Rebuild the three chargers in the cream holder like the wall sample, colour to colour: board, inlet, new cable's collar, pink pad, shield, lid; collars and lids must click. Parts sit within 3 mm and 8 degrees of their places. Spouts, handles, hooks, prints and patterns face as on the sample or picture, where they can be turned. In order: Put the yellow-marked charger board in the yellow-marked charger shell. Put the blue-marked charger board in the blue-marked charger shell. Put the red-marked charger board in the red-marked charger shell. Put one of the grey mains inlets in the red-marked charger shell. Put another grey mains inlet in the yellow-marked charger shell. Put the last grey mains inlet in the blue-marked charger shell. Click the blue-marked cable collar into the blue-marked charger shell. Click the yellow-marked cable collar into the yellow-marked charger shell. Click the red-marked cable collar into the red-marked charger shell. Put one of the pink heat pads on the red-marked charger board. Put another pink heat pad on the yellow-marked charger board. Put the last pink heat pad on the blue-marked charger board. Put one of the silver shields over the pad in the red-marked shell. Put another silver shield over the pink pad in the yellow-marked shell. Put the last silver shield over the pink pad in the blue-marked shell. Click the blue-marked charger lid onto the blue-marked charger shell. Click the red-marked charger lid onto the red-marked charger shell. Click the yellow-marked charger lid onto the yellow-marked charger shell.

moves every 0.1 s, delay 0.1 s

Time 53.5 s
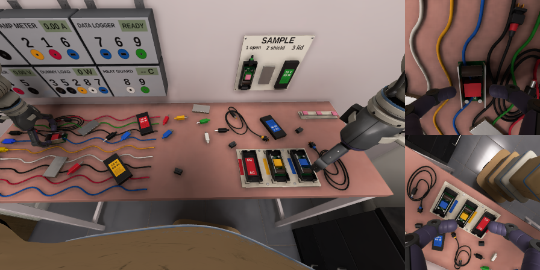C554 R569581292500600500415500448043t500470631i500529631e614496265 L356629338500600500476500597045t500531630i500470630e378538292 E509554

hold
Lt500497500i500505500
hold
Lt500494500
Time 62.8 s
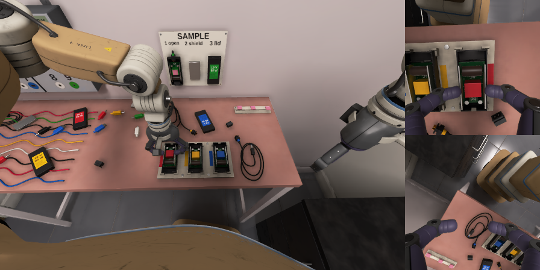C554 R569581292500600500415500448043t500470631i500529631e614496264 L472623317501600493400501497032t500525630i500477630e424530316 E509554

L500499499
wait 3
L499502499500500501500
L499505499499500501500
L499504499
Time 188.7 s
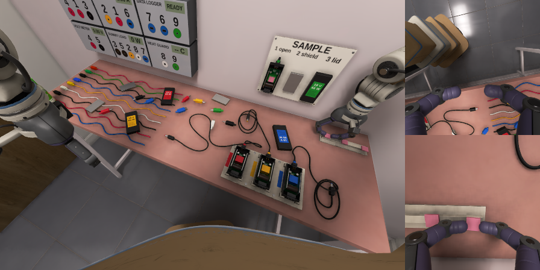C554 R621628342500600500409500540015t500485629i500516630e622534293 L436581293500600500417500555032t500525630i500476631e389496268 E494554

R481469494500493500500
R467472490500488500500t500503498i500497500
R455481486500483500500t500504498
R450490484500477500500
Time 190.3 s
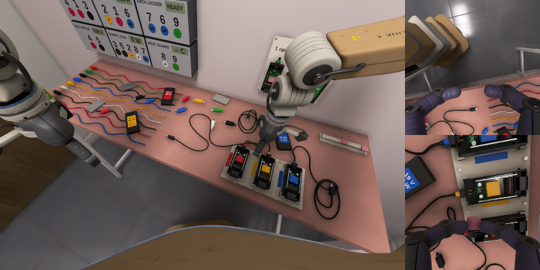C554 R546616320501600500447501416014t500486629i500517631e595524309 L436581293500600500416500555032t500525630i500476631e390496268 E494554

R465514489500488500500e466510510
R479514493500493501500e477510505
R492512496e490509502
R499506498
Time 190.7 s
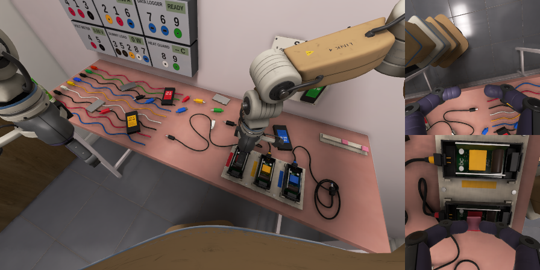C554 R533622316501600500461500408014t500486629i500517631e580526313 L436581293500600500417500555032t500525630i500476631e390495268 E494554

hold
hold
hold
hold
hold
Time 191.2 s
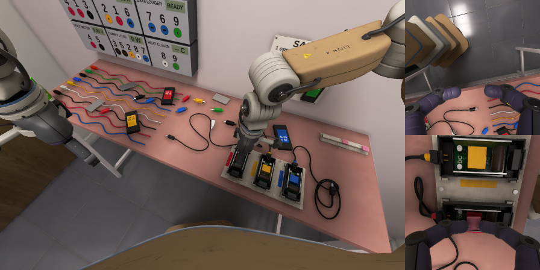C554 R533623316500600500460500408014t500486629i500517631e579527313 L436580293500600500416500555032t500525630i500476631e390495268 E494554

R501499499
R502499499
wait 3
R500500498
R499502498
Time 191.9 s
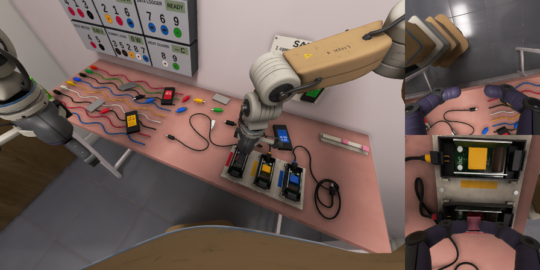C554 R533623316500600500460500408014t500486629i500517631e580527313 L436580293500600500417500555032t500525630i500476631e390495268 E494554

R499502498
R500501499
R501502499
R501502499i500497499
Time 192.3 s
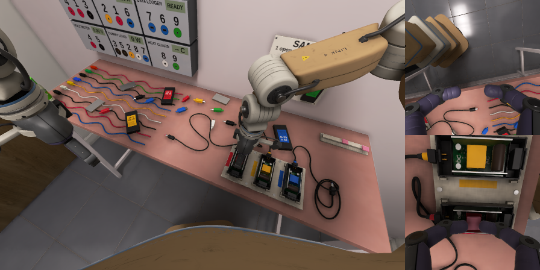C554 R533624316500600500460500408014t500486629i500517631e579528313 L436580293500600500417500555032t500525630i500476631e390495268 E494554

R500501499t500501500i500499500
Rt500499500i500501500
Rt500497500i500504500
Rt500494500i500506500
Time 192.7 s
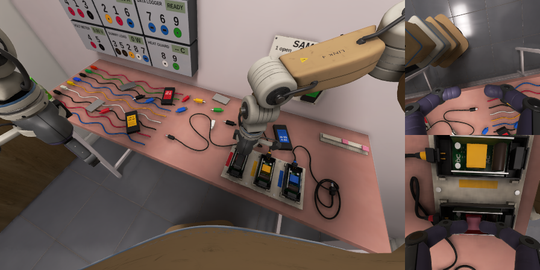C554 R533625316500600500460500408015t500485629i500517631e579529313 L436580293500600500417500555032t500525630i500476631e390495268 E494554

R501499499i500504500
Rt500496501
hold
Rt500498501
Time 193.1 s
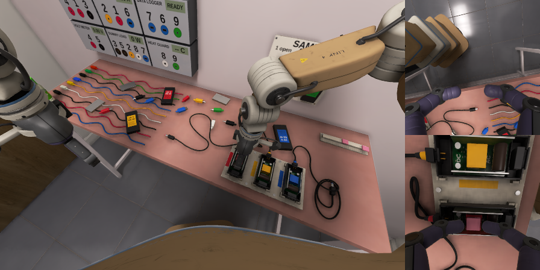C554 R533625316500600500460500408025t500479630i500521631e579529313 L436580293500600500417500555032t500525630i500476631e390495268 E494554

Rt500499500
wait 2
R501493499
R503487499
R513480501500502500500
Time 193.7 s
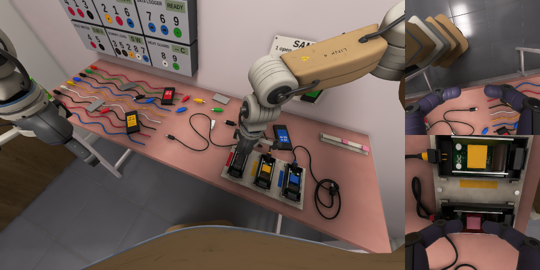C554 R533623316500600500460500408027t500478630i500521631e579528313 L436580293500600500417500555032t500525630i500476631e390495268 E494554

R525478503500506500500
R538482505500510500500
R548489507500514500500
R552495508500519500500
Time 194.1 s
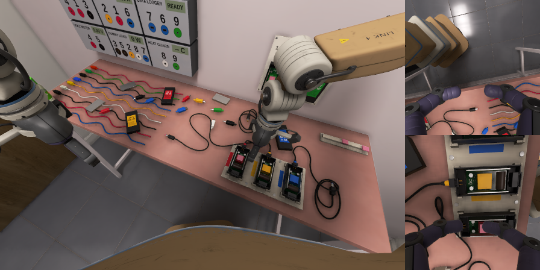C554 R545616318500600501451500413027t500478630i500521631e590523310 L436581293500600500417500555032t500525630i500476631e390495268 E494554

R552498508500524500500e542500481
R550499508499526499500
R551499508500527499500
R552499508500527499500
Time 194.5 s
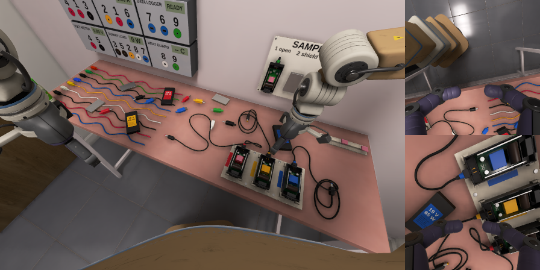C554 R567616322500600500423500436027t500478630i500521631e608524302 L436581293500600500416500555032t500525630i500476631e389496268 E494554

R552499508500527499500
R551499507500527500500
R550498507500528500500
R550498508500527499500e516503483
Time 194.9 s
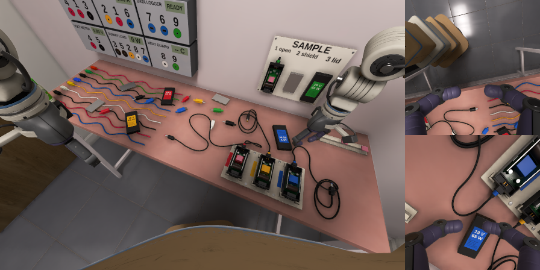C554 R589616326499600500404499471027t500478630i500521631e622527291 L436581293500600500417500555032t500525630i500476631e389496268 E494554

R551498508501527498500e512502486
R550498508501527499500e509503489
R548499508500526499500e506504493
R549501508500522499500e503503496
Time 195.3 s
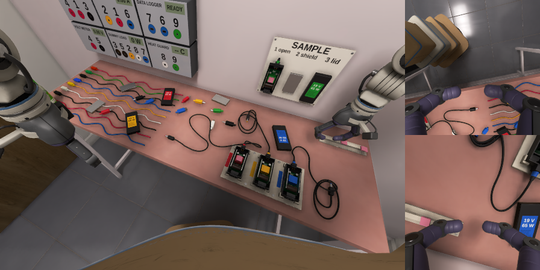C554 R611617330499600500401499512027t500478630i500521631e629529284 L436582293500600500416500555032t500525630i500476631e389496268 E494554

R548503508500519499500
R542509507501514499500
R533514505501510498500
R520514503501505498500
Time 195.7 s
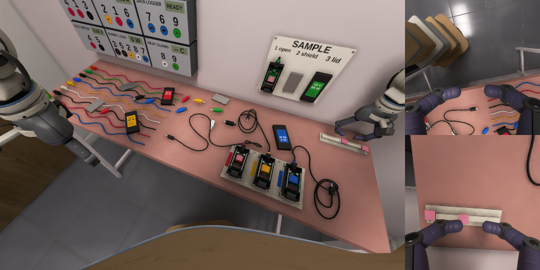C554 R631619334499600500407499538027t500478630i500521631e629530283 L436581293500600500417500555032t500525630i500476631e389495268 E494554

R507511501501502499500
R501506500
hold
hold
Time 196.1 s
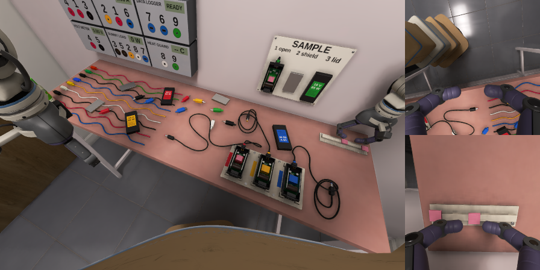C554 R635624335500600500409500541027t500478630i500521631e628533285 L436581293500600500416500555032t500525630i500476631e389495268 E494554

hold
hold
hold
R497498498
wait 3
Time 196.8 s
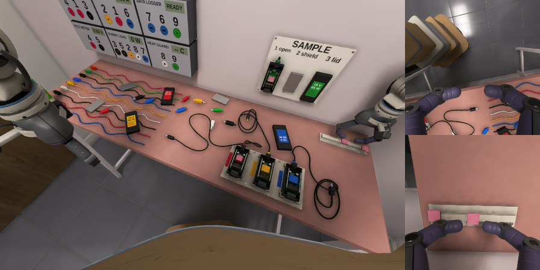C554 R635624335500600500409500541027t500478630i500521631e629533285 L436581293500600500417500555032t500525630i500476631e389495268 E494554

R499502500500499500500
R499506501
R499508500500499500500
R499507499
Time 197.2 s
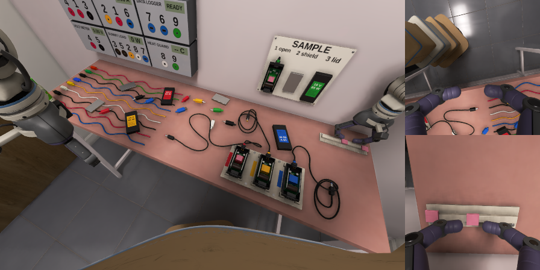C554 R635626335500600500408500540027t500478630i500521631e628534286 L436581293500600500417500555032t500525630i500476631e389495268 E494554

R499505499
R499504499
hold
R499499499
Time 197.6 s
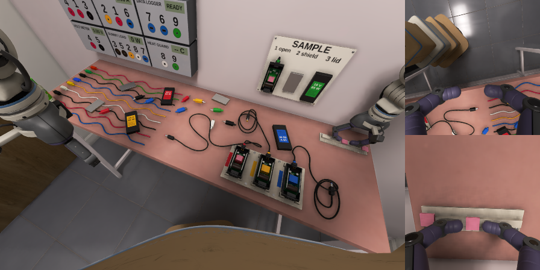C554 R635629336500600500408500539027t500478630i500521631e627535287 L436581293500600500417500555032t500525630i500476631e389495268 E494554

hold
Rt500505500i500495500
hold
Ri500495500
Rt500503500i500494500
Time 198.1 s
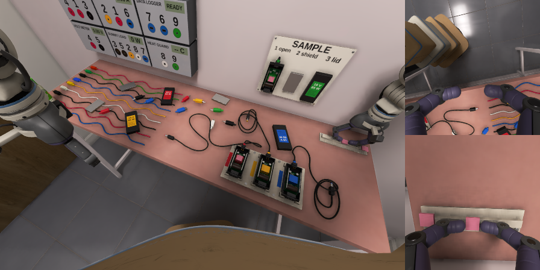C554 R635629336500600500408500539019t500482630i500518631e627536287 L436581293500600500416500555032t500525630i500476631e389495268 E494554

Ri500494500
Rt500498500i500499499
Rt500500498i500497497
Rt500502498i500496497
Ri500496498
Rt500503499i500495498
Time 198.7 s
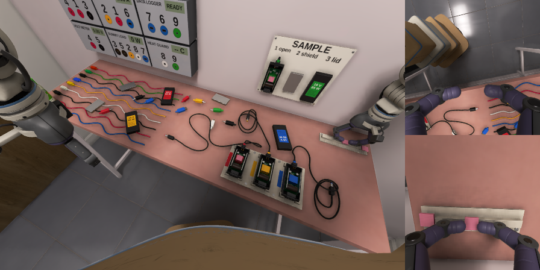C554 R635629336500600500408500539015t500483629i500514630e627536287 L436581293500600500417500555032t500525630i500476631e389495268 E494554

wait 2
R498492498
R497484498500499500500
R489474495500496500500
R477468491500491500500
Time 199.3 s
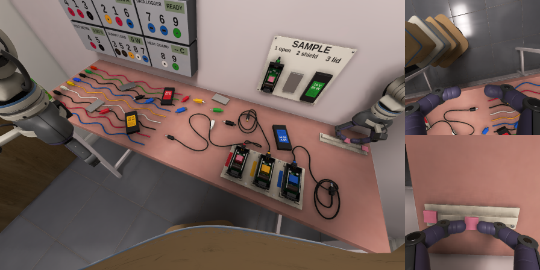C554 R634625335500600500408500538015t500483630i500514630e628534286 L436581293500600500417500555032t500525630i500476631e389495268 E494554

R464473486500485500500
R453484482499479500500
R447492480499473500500
R446496480499468500500
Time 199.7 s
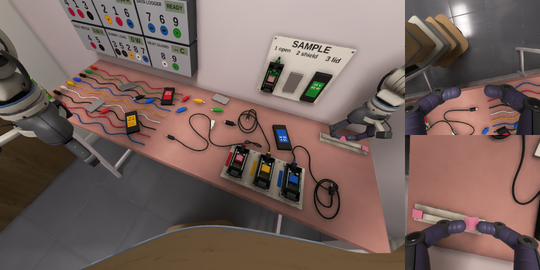C554 R617616330501600501401500513015t500483630i500514630e631530281 L436581293500600500417500555032t500525630i500476631e389495268 E494554

R448498481499467501500e492493510
R446499479499466501500
R445499480499466501500
R445499480499466501500
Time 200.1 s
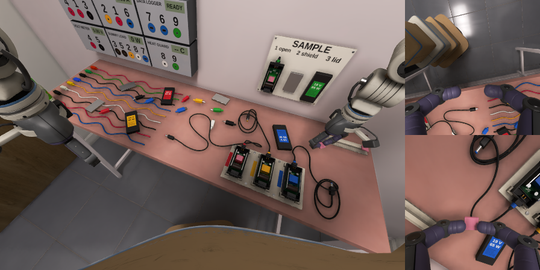C554 R595615321501600501406501465015t500483630i500514630e629527284 L436581293500600500416500555032t500525630i500476631e389495268 E494554

R447499480499467501500
R447500480499468501500
R446501480499469501500
R448502481499472501500e460495530
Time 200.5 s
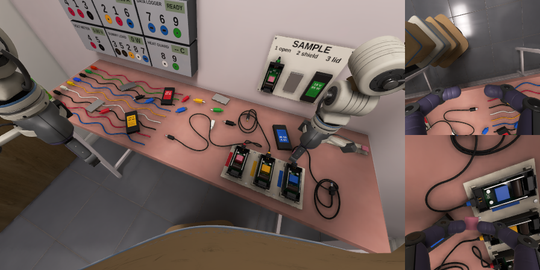C554 R573616313501600500434501425015t500483630i500514630e619525294 L436581293500600500416500555032t500525630i500476631e390495268 E494554

R452508482500478501500
R459513484500484501500
R475515489499491501500
R489513495
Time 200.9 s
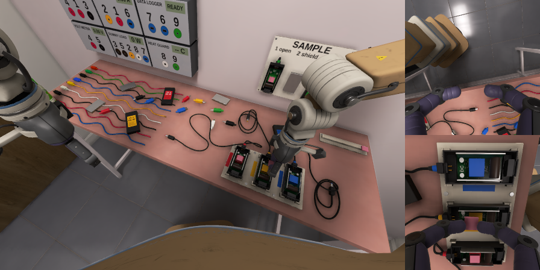C554 R554620306500600500459500409015t500483630i500514630e603526306 L436581293500600500416500555032t500525630i500476631e390496268 E494554

R497507498
R500502499501500500500
R501499499
hold
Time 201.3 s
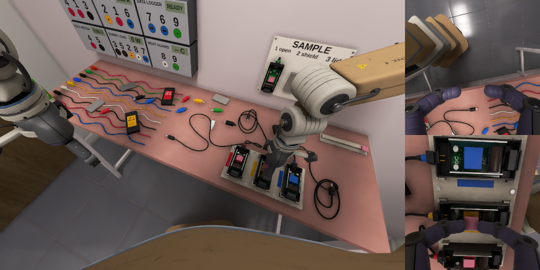C554 R552624306500600500461500408015t500483630i500514630e599529308 L436581293500600500417500555032t500525630i500476631e390496268 E494554

hold
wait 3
R501499499
hold
hold
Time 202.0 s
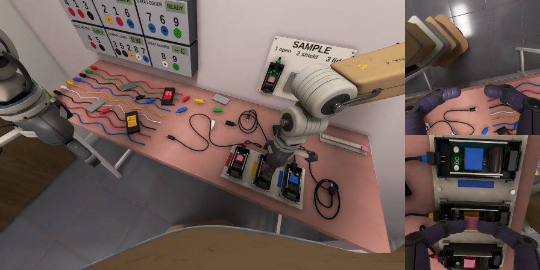C554 R553623306500600500460500408015t500483630i500514630e599529308 L436581293500600500417500555032t500525630i500476631e390496268 E494554

hold
R500501498
R500504499
R500505499
R500503499t500502499i500497499
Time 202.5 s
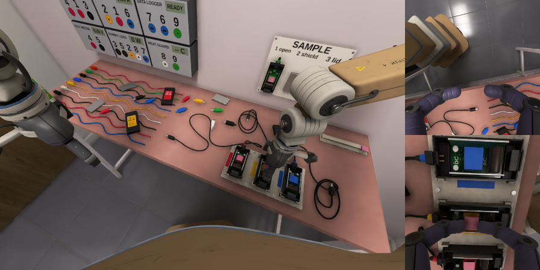C554 R553625306500600500460500408015t500483630i500514630e599530308 L436581293500600500417500555032t500525630i500476631e390496268 E494554

R501501499t500501500i500499500
Rt500499500i500501500
Rt500496500i500503500
Rt500494501i500506500
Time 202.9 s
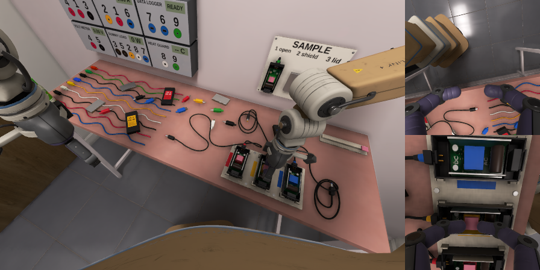C554 R553626306500600500460500408015t500482630i500514630e599531308 L436581293500600500417500555032t500525630i500476631e390496268 E494554

Rt500496500i500507500
hold
hold
hold
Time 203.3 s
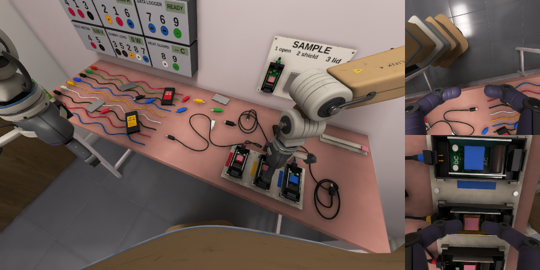C554 R553626306500600500460500408027t500478630i500521630e599531308 L436581293500600500417500555032t500525630i500476631e390496268 E494554

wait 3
R500493499
R502486499
R514479501500503500500
R528477504500507500500
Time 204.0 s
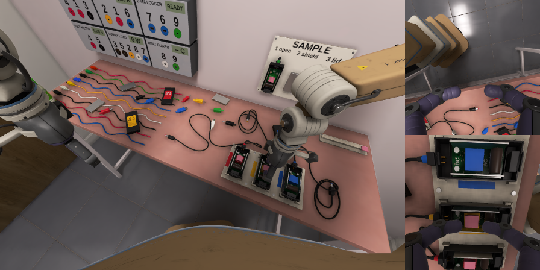C554 R553623306500600500460500408027t500478630i500521630e600529307 L436581293500600500417500555032t500525630i500476631e390496268 E494554

R541482508500513500500
R549491509499519500500e542497470
R553496510500524500500e540501467
R554498510500528500500
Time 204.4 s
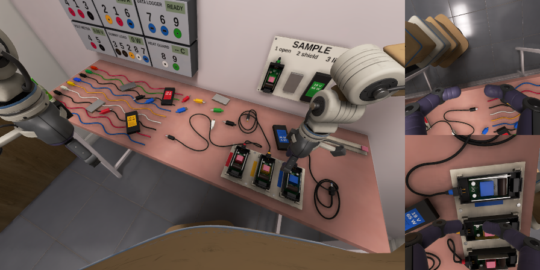C554 R569616310500600500444500417027t500478630i500521630e616525297 L436581293500600500417500555032t500525630i500476631e390496268 E494554

R554499510500530499500
R553499510500531499500
R551499510500530499500
R552498510500530499500
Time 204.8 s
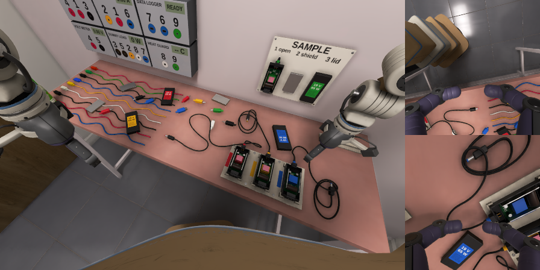C554 R592616315499600500414499449027t500478630i500521630e630529282 L436581293500600500417500555032t500525630i500476631e389496268 E494554

R552498510501530499500
R552498511501530498500
R552498511500531498500
R551499511500530499500e499499501
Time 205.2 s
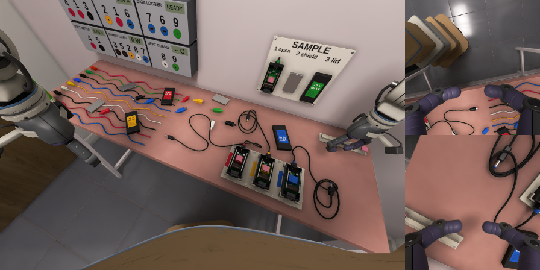C554 R615616320499600500400499492027t500478630i500521630e636532274 L436581293500600500417500555032t500525630i500476631e389496268 E494554

R551500511501527499500e497497505
R552501512501524498500
R545508510501518498500
R537514508501513498500
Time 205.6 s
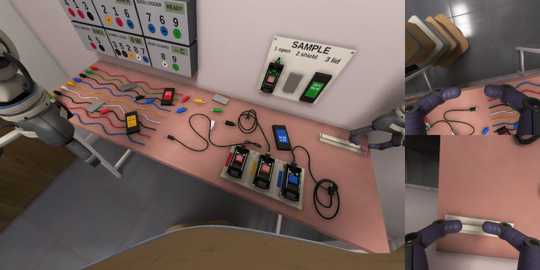C554 R638617325498600499406499533027t500478630i500521630e635532274 L436581293500600500417500555032t500525630i500476631e389496268 E494554

R523514505500507498500
R509512503
R501506502501500499500
hold
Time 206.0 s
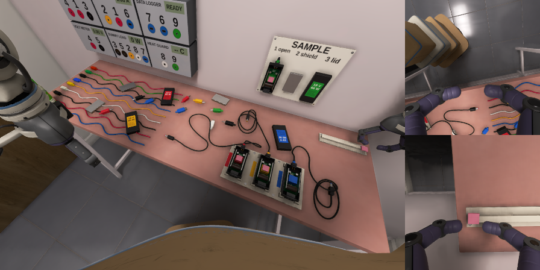C554 R649624327499600499410500544027t500478630i500521630e632535280 L435581293500600500417500555032t500525630i500476631e389496268 E494554

hold
hold
hold
hold
R497498498
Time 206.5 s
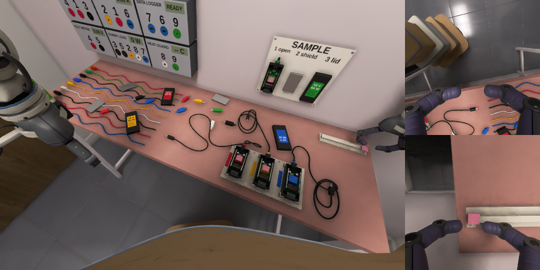C554 R650624328500600500410500544027t500478630i500521630e632535280 L436581293500600500417500555032t500525630i500476631e389496268 E494554

hold
hold
R498498499
hold
hold
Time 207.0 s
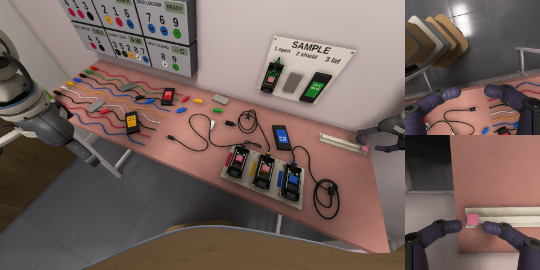C554 R649624328500600500410500544027t500478630i500521630e632535280 L436581293500600500417500555032t500525630i500476631e389496268 E494554

R499502500
R500507502500498500500
R500508501
R499507500
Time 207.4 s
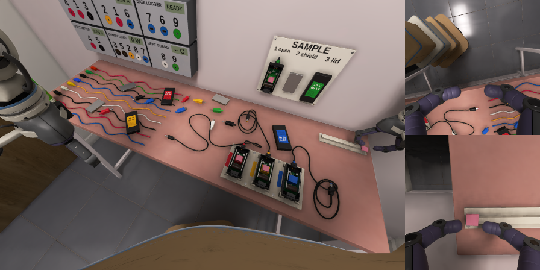C554 R649626328499600500410500543027t500478630i500521630e631536282 L436581293500600500417500555032t500525630i500476631e389496268 E494554

R499505499
R499504498
hold
hold
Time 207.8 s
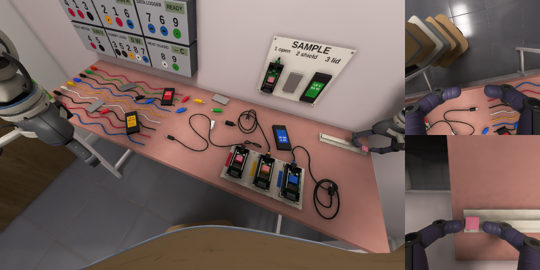C554 R649630329500600500410500543027t500478630i500521630e631537282 L436581293500600500417500555032t500525630i500476631e389496268 E494554

hold
Rt500506500i500496500
hold
Ri500496500
Rt500503500i500496500
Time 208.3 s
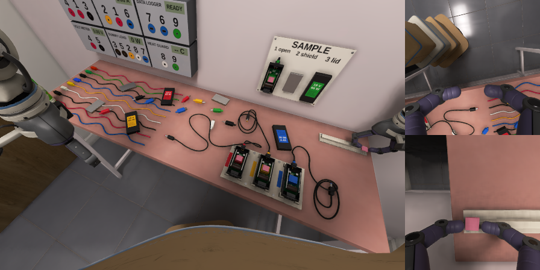C554 R649630328500600500410500543021t500482630i500519630e631537282 L436581293500600500416500555032t500525630i500476631e389496268 E494554

Ri500496500
Rt500502500i500496500
Rt500499499i500499499
Rt500501499i500496498
hold
Rt500503499i500495499
Ri500496499
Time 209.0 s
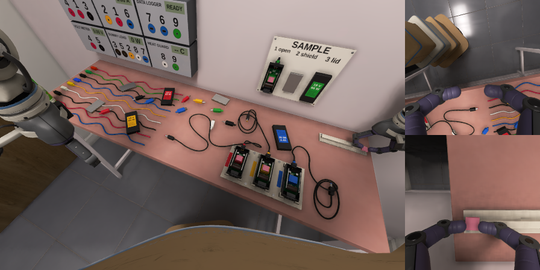C554 R649630328500600500410500543015t500483630i500515629e631537282 L436581293500600500417500555032t500525630i500476631e389496268 E494554

hold
hold
R499494499
R497487499
R491476498
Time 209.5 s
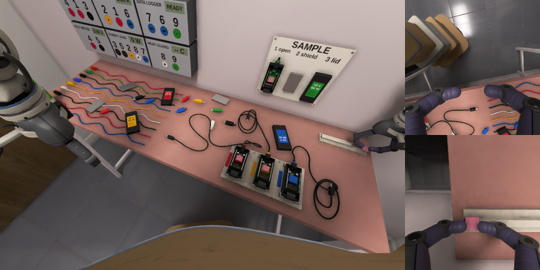C554 R649628329500600500410500543015t500484630i500515630e631537282 L436581293500600500417500555032t500525630i500476631e389496268 E494554

R483469497
R469471497
R457477496
R451485496
